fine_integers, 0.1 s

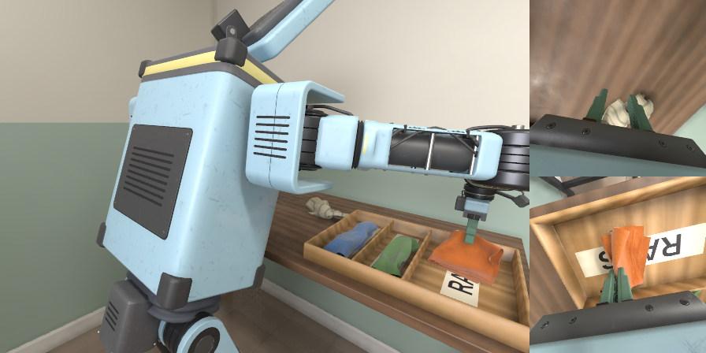R 508 -510 929, -1 0 -100, -100 -1 1, 3. L 520 105 958, 13 0 -99, 97 23 12, 36. Base. Camera -370 -511 1246, 74 64 -22, 66 -75 2
50789,-51025,92903,22265,-22058,-104,313,51951,10452,95850,18912,23830,1216,3622,0,0,0

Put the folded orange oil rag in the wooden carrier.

52418,-50998,91147,22274,-22063,-53,149,52572,9320,95250,19640,23217,1314,3622,-7,-6,-1
